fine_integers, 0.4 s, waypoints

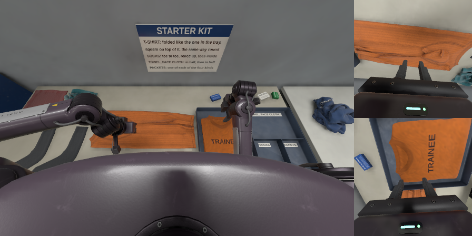R 418 -255 196, 0 0 -100, -100 0 0, 50. L 333 236 206, 29 0 -96, -1 100 0, 30. Base. Head 0 63. Camera 117 4 761, 45 0 -89, 0 -100 0
41822,-25489,19592,22252,-22148,-18,5003,33283,23598,20589,-110,28441,34,3027,0,0,0,-10,10998

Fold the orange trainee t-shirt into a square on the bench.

41429,-25710,19490,22251,-22206,-71,5003,33801,22648,20566,303,28444,93,3027,0,0,0,7,10994
